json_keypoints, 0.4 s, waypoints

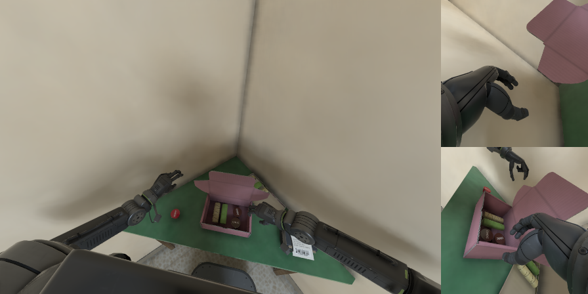R 352 -91 127, 10 20 -98, 46 86 22, 38, tips 12 14 104, 20 64 105, 5 65 106, -8 34 55, -18 33 50. L 430 271 181, 74 -23 -64, -53 39 -75, 50, tips 13 -8 104, 20 -70 105, 6 -71 105, -8 -34 55, -18 -33 50. Base. Camera 130 15 770, 67 13 -73, 19 -98 0
{"right": {"points": [339.0, -114.5, 244.4, 338.2, -116.2, 120.9, 364.8, -66.1, 133.8], "thumb": [12.1, 13.6, 104.4], "index": [20.3, 64.0, 105.2], "middle": [5.1, 64.8, 105.5], "ring": [-8.0, 33.6, 55.0], "little": [-18.3, 32.8, 50.0]}, "left": {"points": [341.7, 298.5, 257.7, 411.7, 284.9, 155.1, 448.8, 257.6, 207.8], "thumb": [12.8, -7.8, 104.3], "index": [20.1, -70.1, 105.4], "middle": [5.6, -70.8, 105.3], "ring": [-8.5, -33.8, 55.1], "little": [-17.6, -32.6, 49.7]}, "base": [0.0, 0.0, 0.000]}

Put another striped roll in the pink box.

{"right": {"points": [362.3, -202.9, 234.5, 382.5, -207.1, 112.8, 419.2, -166.0, 131.3], "thumb": [12.2, 13.5, 104.5], "index": [20.3, 63.7, 105.2], "ring": [-8.1, 33.8, 54.2], "little": [-18.1, 33.3, 49.4]}, "left": {"points": [341.9, 298.9, 257.4, 412.1, 285.1, 154.8, 449.0, 257.6, 207.9], "thumb": [12.9, -7.9, 104.4], "index": [20.1, -69.8, 105.4], "middle": [5.5, -70.9, 105.3], "little": [-17.4, -32.7, 49.5]}, "base": [-0.2, -0.2, 0.000]}
